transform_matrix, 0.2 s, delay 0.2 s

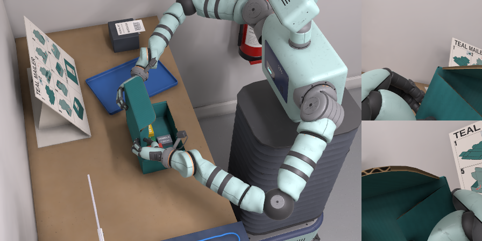R 582 -105 964, 7 93 -37, 100 -6 4, 15, tips 12 26 103, 18 53 104, 3 55 104. L 581 53 965, 7 -93 -37, -100 -6 -4, 11, tips 13 -30 103, 18 -53 104, 4 -54 104. Base. Camera 792 1074 2307, -20 -61 -77, -96 29 2
right matrix: -0.020 0.997 0.070 0.582 0.374 -0.058 0.926 -0.105 0.927 0.045 -0.372 0.964; gripper: 0.015; thumb: 0.012 0.026 0.103; index: 0.018 0.053 0.104; middle: 0.003 0.055 0.104
left matrix: -0.017 -0.997 0.072 0.581 -0.371 -0.061 -0.927 0.053 0.928 -0.042 -0.369 0.965; gripper: 0.011; thumb: 0.013 -0.030 0.103; index: 0.018 -0.053 0.104; middle: 0.004 -0.054 0.104
base: 0.000 0.000 0.000

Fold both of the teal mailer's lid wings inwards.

right matrix: -0.014 0.996 0.093 0.581 0.375 -0.081 0.924 -0.110 0.927 0.048 -0.372 0.963; gripper: 0.045; thumb: 0.013 0.007 0.104; index: 0.018 0.065 0.105; middle: 0.003 0.066 0.105
left matrix: -0.005 -0.995 0.099 0.580 -0.372 -0.090 -0.924 0.057 0.928 -0.042 -0.369 0.964; gripper: 0.046; thumb: 0.014 -0.007 0.104; index: 0.018 -0.067 0.105; middle: 0.004 -0.066 0.105
